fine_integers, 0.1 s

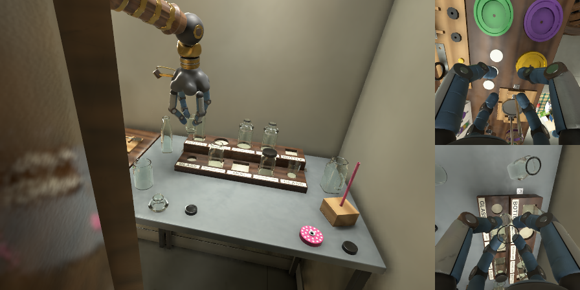R 675 -67 182, 16 -2 -99, 62 -78 11, 34, tips 0 -27 179, 27 0 178, 0 27 179, -27 0 178. L 574 355 167, 0 0 -100, -71 -71 0, 59, tips 0 39 179, 40 0 179, 0 -39 179, -39 0 179. Base. Camera -99 -190 493, 88 3 -47, 7 -99 7
67467,-6675,18187,28949,10144,2182,3440,0,-2692,17868,2721,-19,17803,49,2708,17904,-2720,23,17845,57420,35474,16699,29007,-12049,-34,5892,0,3920,17852,3958,-1,17887,-1,-3932,17887,-3933,2,17885,0,0,0

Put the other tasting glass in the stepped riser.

66342,-7296,14114,28945,10140,2113,1977,0,-1652,17420,1431,-2,17157,34,1141,17169,-1404,4,17170,57426,35478,16696,29009,-12049,-31,5893,0,3942,17861,3994,-1,17899,-1,-3966,17898,-3968,2,17897,5,-1,-1
